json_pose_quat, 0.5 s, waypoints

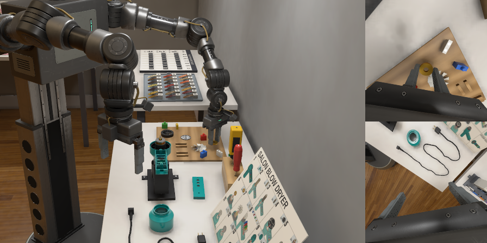R 670 -369 349, 0 0 -100, 100 -5 0, 110. L 535 375 49, 0 0 -100, -20 -98 0, 33. Base. Camera 1304 -1054 900, -50 76 -43, 83 56 2
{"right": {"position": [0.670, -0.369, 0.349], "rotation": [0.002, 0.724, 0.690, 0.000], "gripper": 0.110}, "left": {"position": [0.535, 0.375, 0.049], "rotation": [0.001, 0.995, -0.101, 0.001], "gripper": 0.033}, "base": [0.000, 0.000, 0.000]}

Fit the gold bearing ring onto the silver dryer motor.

{"left": {"position": [0.506, 0.208, 0.145], "rotation": [0.000, 0.995, -0.096, 0.002], "gripper": 0.026}}
